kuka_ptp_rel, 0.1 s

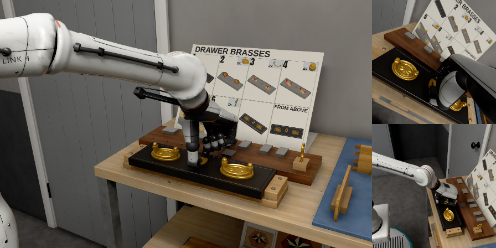R joints 14 -8 117 6 41 -37, 572 -72 42, 0 1 -100, 100 2 0, 9, tips 24 44 154, 25 88 155, 9 61 105, -14 57 94, -30 56 85. Torso joints 308. Base. Camera -158 -458 471, 80 47 -37, 50 -87 -3

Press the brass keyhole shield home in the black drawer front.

PTP_REL {A1 0.00, A2 -0.34, A3 -0.96, A4 -0.88, A5 1.46, A6 0.18}
GRIP(19.5)
SET_thumb({thumb_x 0.0, thumb_y -2.0, thumb_z 1.0})
SET_index({index_x -1.0, index_y 2.0, index_z 0.0})
